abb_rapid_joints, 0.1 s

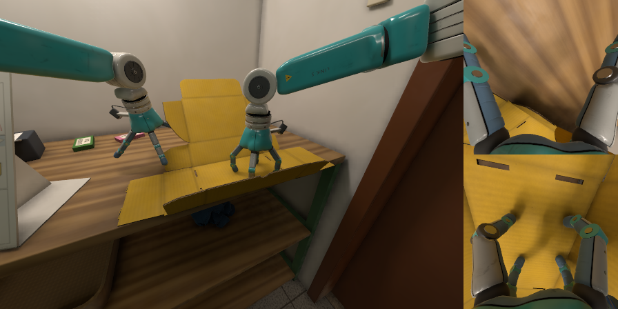R joints 76 42 -86 86 -94 71 89, 488 -180 865, -1 1 -100, -87 50 1, 90, tips 0 -57 123, 52 0 123, 0 47 123, -50 0 123. L joints 81 14 -75 37 81 -66 -125, 641 77 901, 23 -11 -97, 94 29 20, 126, tips 0 105 99, 104 0 100, 0 -102 102, -105 0 99. Torso joints 480. Base. Head -16 28. Camera 162 -24 1102, 85 -24 -46, -27 -96 0
T_ROB_R: MoveAbsJ [75.5,42.5,-86.1,86.1,-94.0,71.5,89.0], vmax, fine, tool0;
T_ROB_R: g_MoveTo 90.3;
T_ROB_R: Set_thumb [0.0,-57.0,123.3];
T_ROB_R: Set_index [52.2,0.0,122.7];
T_ROB_R: Set_middle [0.0,46.7,123.2];
T_ROB_R: Set_ring [-50.3,0.0,122.7];
T_ROB_L: MoveAbsJ [80.8,14.5,-74.8,37.1,81.4,-66.2,-125.1], vmax, fine, tool0;
T_ROB_L: g_MoveTo 126.1;
T_ROB_L: Set_thumb [0.0,104.9,99.0];
T_ROB_L: Set_index [104.0,0.0,100.3];
T_ROB_L: Set_middle [0.0,-102.2,102.3];
T_ROB_L: Set_ring [-104.8,0.0,99.1];
Set_torso [480.1];
Set_base [0.0,0.0,0.0];
Set_head [-15.8,27.8];

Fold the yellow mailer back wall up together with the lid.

T_ROB_R: MoveAbsJ [74.4,41.1,-86.4,83.1,-93.6,70.8,86.7], vmax, fine, tool0;
T_ROB_R: g_MoveTo 87.4;
T_ROB_R: Set_thumb [0.0,-58.8,123.5];
T_ROB_R: Set_index [40.9,0.0,123.5];
T_ROB_R: Set_middle [0.0,42.3,123.2];
T_ROB_R: Set_ring [-43.3,0.0,123.7];
T_ROB_L: MoveAbsJ [81.5,13.3,-74.3,34.6,82.3,-67.3,-127.8], vmax, fine, tool0;
T_ROB_L: Set_thumb [0.0,105.6,98.1];
T_ROB_L: Set_index [105.2,0.0,98.2];
T_ROB_L: Set_middle [0.0,-105.3,98.1];
T_ROB_L: Set_ring [-114.8,0.0,82.2];
